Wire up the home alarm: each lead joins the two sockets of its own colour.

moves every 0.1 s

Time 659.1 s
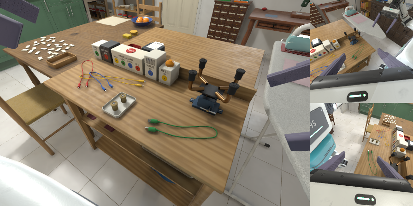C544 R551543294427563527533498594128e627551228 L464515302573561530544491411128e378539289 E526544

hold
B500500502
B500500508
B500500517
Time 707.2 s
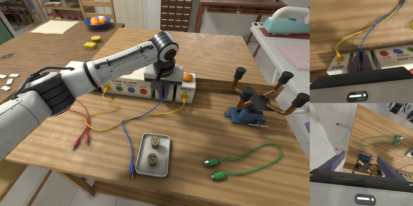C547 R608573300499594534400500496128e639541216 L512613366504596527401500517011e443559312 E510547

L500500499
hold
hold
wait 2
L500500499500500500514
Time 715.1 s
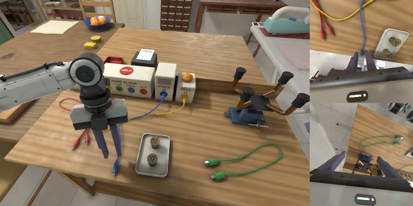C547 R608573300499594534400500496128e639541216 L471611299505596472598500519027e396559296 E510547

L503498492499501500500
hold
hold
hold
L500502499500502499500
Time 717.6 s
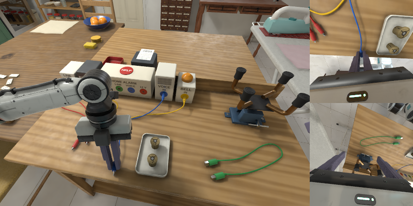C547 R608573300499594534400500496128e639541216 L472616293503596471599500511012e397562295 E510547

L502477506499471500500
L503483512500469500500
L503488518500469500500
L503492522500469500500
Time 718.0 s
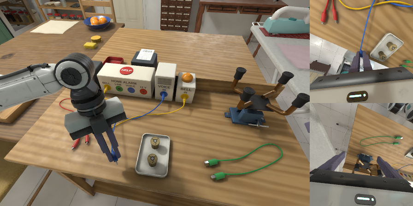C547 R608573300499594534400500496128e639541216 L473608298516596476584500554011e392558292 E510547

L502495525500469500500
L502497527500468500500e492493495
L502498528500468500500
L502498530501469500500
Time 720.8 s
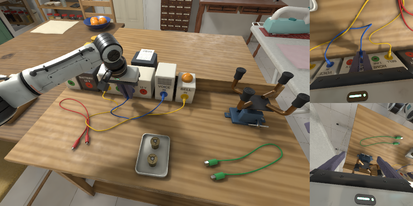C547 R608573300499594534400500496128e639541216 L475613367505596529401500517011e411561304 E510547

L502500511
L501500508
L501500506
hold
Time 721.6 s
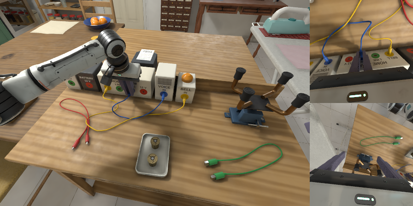C547 R608573300499594535400500496128e639541216 L476613371504596527401500517011e415560306 E510547

L502500512
hold
hold
hold
L501500506
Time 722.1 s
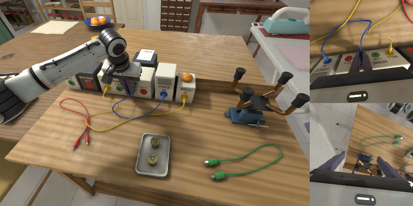C547 R608573300499594535400500496128e639541216 L476613372504596527401500517011e416560307 E510547

L501500504
L500500501
L500500499
hold
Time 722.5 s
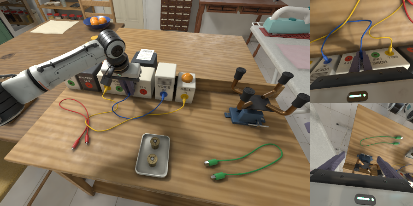C547 R608573300499594534400500496128e639541216 L475613371505596529401500517011e414560305 E510547

hold
hold
hold
L500500499500500500514
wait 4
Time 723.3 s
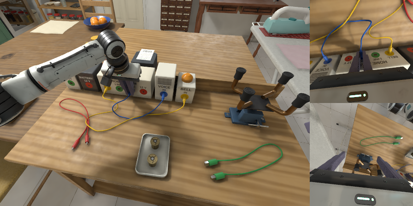C547 R608573300499594534400500496128e639541216 L476613371505596529401500517021e414560305 E510547

hold
hold
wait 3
L499493496
L499485492500503500500
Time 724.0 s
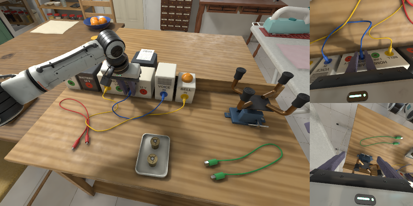C547 R608573300499594534400500496128e639541216 L475613371505596529401500517025e414560305 E510547

L499478488500512500500e487488498
L498476485500522500500
L496482484500528500500
L493489483499530500500
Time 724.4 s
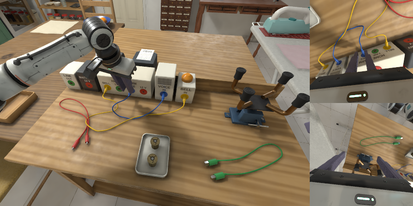C547 R608573300499594534400500496128e639541216 L474603364513595527410500544025e406556303 E510547

L489495482499531500500
L488497482500532500500
L487498482500532500500
L485500481499531500500
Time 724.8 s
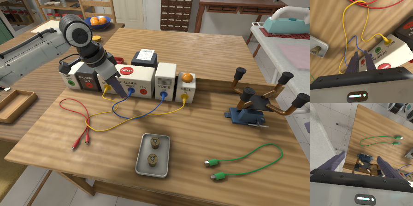C547 R608573300499594534400500496128e639541216 L469601356524595518441500581025e397555298 E510547

L484500481499531500500
L484500480500531501500
L484500480500531501500
L484500480500531500500
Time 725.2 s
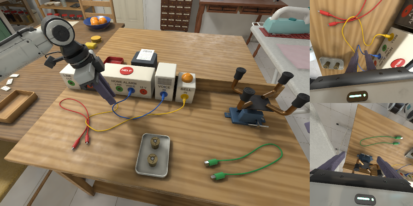C547 R608573300499594534400500496128e639541216 L462601348529596505484500599025e391554293 E510547

L483501481500531500500
L483501481500532500500
L483500481499532500500
L482500480499531500500e495496496
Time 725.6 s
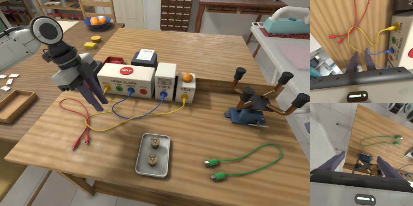C547 R608573300499594534400500496128e639541216 L456601340529596493526500597025e388553290 E510547

L482500480500531500500e495493497
L482500481500532501500e496496497
L482500481500531501500
L482501481500531500500
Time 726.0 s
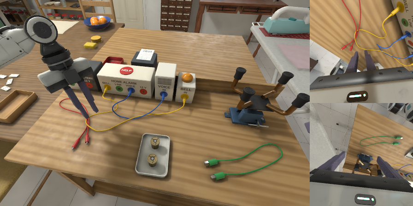C547 R608573300499594534400500496128e639541216 L447601331520596479571500570025e386551288 E510547

L481502482500531500500
L482503482500531500500
L483505483500532500500
L484507484500532500500e496494497
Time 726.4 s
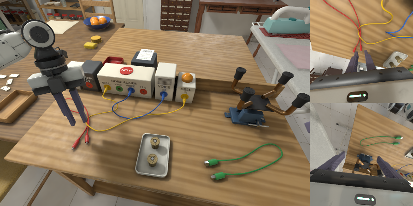C547 R608573300499594534400500496128e639541216 L439603323509596472596499529025e384551286 E510547

L486512485500530501500e495493496
L489516487500528500500e497497497
L493517491499522500500e499503498
L496514495500514500500
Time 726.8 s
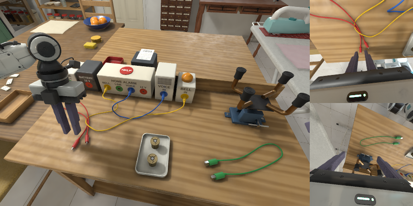C547 R608573300499594534400500496128e639541216 L434609317497596471599500488025e382550284 E510547

L499508497500506500500
hold
L500500500500500500500
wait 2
L500504500500501500500
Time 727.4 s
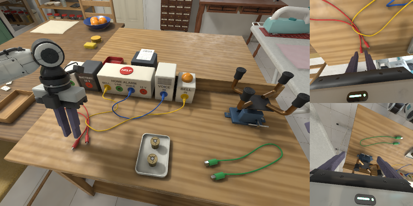C547 R608573300499594534400500496128e639541216 L434611316495596471598500482025e382551284 E510547

L500511498500503500500
L499518496500503500500
L499521495500503500500
L499517495
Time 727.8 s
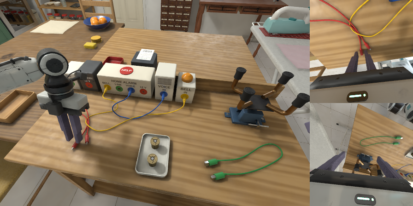C547 R608573300499594534400500496128e639541216 L434618315494596471598500478025e382553283 E510547

L499512496
hold
hold
hold
L500500500500500500486
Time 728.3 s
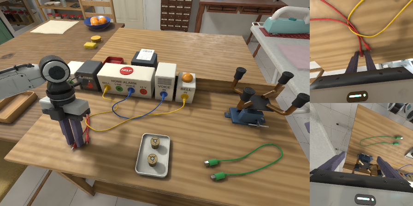C547 R608573300499594534400500496128e639541216 L433621314494596471598500478025e382553283 E510547

hold
hold
hold
hold
hold
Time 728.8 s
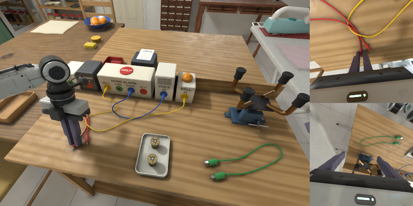C547 R608573300499594534400500496128e639541216 L433621314494596471598500478012e382553283 E510547

L500502500
L500505500
L499506500
hold
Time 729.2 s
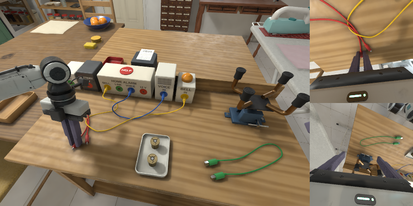C547 R608573300499594534400500496128e639541216 L433622314494596471598500478012e382554283 E510547

hold
L500496500500498500494
L500487500500495500494
L501478500500485500494
L502475500500475500500
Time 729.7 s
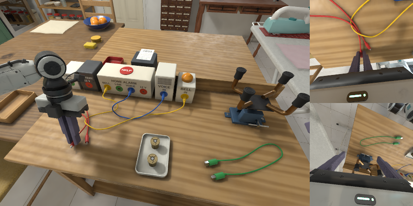C547 R608573300499594534400500496128e639541216 L433616314497596471599500489011e381552282 E510547

L500477503500470500500
L496481506500469500500
L492486509500469500500
L489489511500469500500
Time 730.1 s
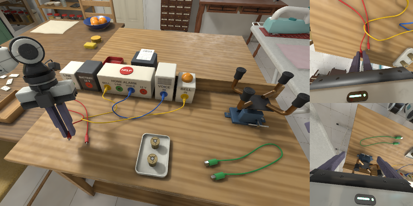C547 R608573300499594534400500496128e639541216 L432608316510596473594500535011e377548277 E510547

L487492513500469500500
L485494516500469500500
L484495517500470500500
L484495518500470500500
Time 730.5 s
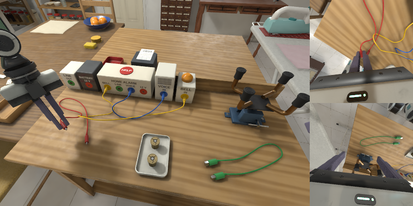C547 R608573300499594534400500496128e639541216 L426605323522596480568500574011e373545271 E510547

L486496519500469500500
L488498520501469500500
L491499521501469500500
L493499522500469501500
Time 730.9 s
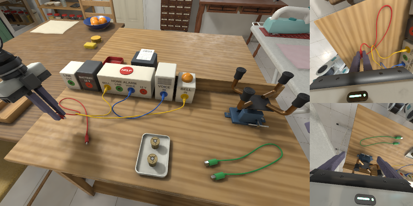C547 R608573300499594534400500496128e639541216 L420604331529596493526500597011e372544267 E510547

L496499523500469500500e499496499
L498499523500469500500
L500500524500469500500
L503502525501469500500
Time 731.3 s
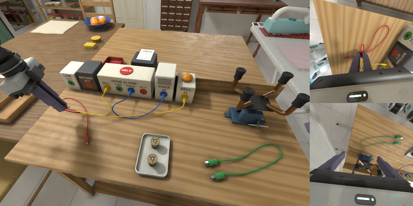C547 R608573300499594534400500496128e639541216 L419604342529596506479500598011e372543268 E510547

L505502526501469500500
L506502526500469500500
L506503526500468500500
L505505527500468500500
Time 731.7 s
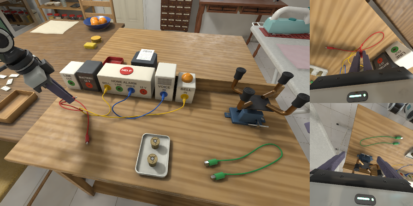C547 R608573300499594534400500496128e639541216 L421605353522596519436500577011e374546273 E510547

L505506527500469500500
L505509527501469500500
L505512526501469500500e514506520
L503515525500471500500e515505520
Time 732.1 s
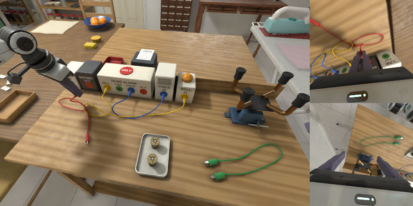C547 R608573300499594534400500496128e639541216 L424609365512596527408500540011e380549281 E510547

L502513520500478500500
L501511513500486500500
L500506506501493500500
L500502502
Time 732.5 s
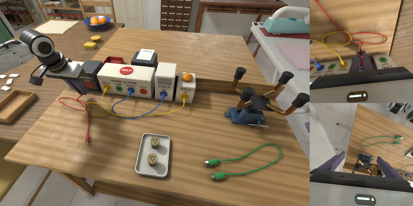C547 R608573300499594534400500496128e639541216 L424613371505596529401500517011e384551286 E510547

hold
hold
L501500505
L502500510
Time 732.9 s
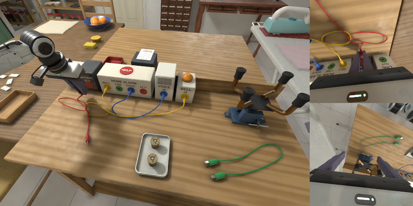C547 R608573300499594534400500496128e639541216 L424613372505596529401500517011e385551287 E510547

L503499514
L503499515500500500500
L503500512
L502500509
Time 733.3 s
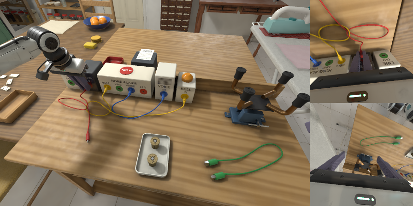C547 R608573300499594534400500496128e639541216 L425613378505596528401500517011e389552291 E510547

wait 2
L501500503
hold
L501500504
L501500507
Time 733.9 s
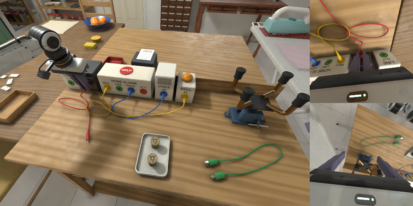C547 R608573300499594534400500496128e639541216 L425613379505596528401500517011e390552292 E510547

L502500510
L502500511
L502500509
hold
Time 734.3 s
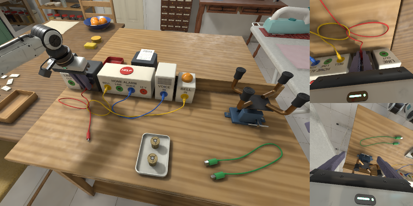C547 R608573301499594535400500496128e639541217 L426613381505596527402500517011e392552294 E510547

L502500509
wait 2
L501500507
L501500504
L500500501
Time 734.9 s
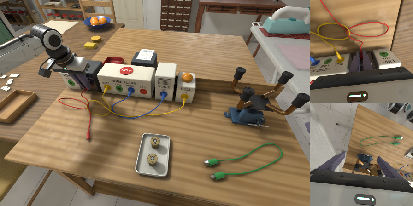C547 R608573300499594534400500496128e639541216 L426613380505596527401500517011e391552294 E510547

L500500499
hold
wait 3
L500500499500500500514
hold
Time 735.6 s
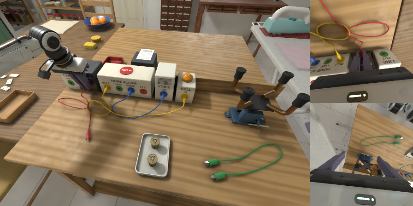C547 R608573300499594534400500496128e639541216 L426613380505595529401500517011e390552292 E510547

hold
hold
hold
hold
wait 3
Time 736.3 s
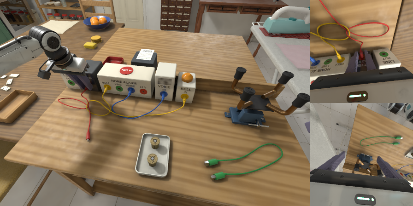C547 R608573300499594534400500496128e639541216 L426613380505596529401500517025e390552292 E510547

hold
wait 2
L500492496
L499485492500502500500
L499479488500512500500
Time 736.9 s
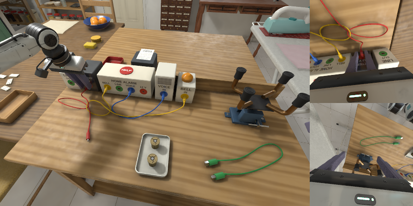C547 R608573300499594534400500496128e639541216 L425610378505596529402500518025e388551291 E510547

L500477485500523500500
L502482483500528500500
L505489481499530500500
L507494479499531500500
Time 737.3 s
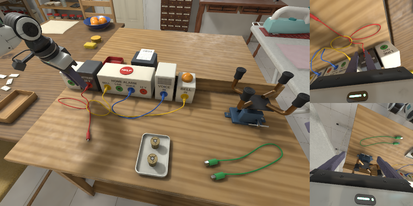C547 R608573300499594534400500496128e639541216 L426603372514595526413499549025e384548286 E510547

L508497478499532500500
L509498477500532500500
L509499477500531500500e495497494
L509500476500531500500e497497497
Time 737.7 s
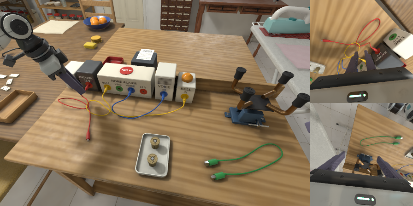C547 R608573300499594534400500496128e639541216 L430601360525596515451500587025e381547283 E510547

L509500476500532500500e498498498
L509500476499531500500
L509500476499531500500
L509501476500531500500
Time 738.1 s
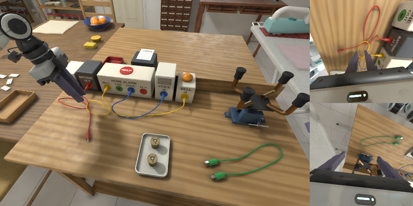C547 R608573300499594534400500496128e639541216 L434601351529596503491500600025e381547283 E510547

L508500476500531500500
L507500476500531500500
L507501476500532500500
L507502476499532500500
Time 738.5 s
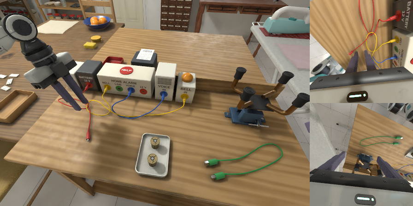C547 R608573300499594534400500496128e639541216 L437601339526596488543499590025e381548283 E510547

L507503477499531500500
L506505478500531500500
L505508479500531500503e504499505
L504513481500530500500e504502504
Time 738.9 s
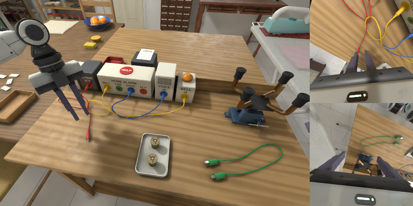C547 R608573300499594534400500496128e639541216 L440604329517596477580500560025e383549286 E510547

L503516485500528500500e505507504
L501516489499522500500e505507504
L500514494500514500500e503505502
L500508498500506500500e501501501
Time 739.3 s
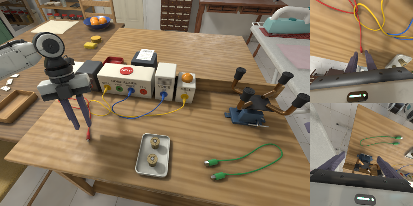C547 R608573300499594534400500496128e639541216 L441610324509596472595500530028e385552287 E510547

hold
L500500500500500500500
hold
L500500500500500500497
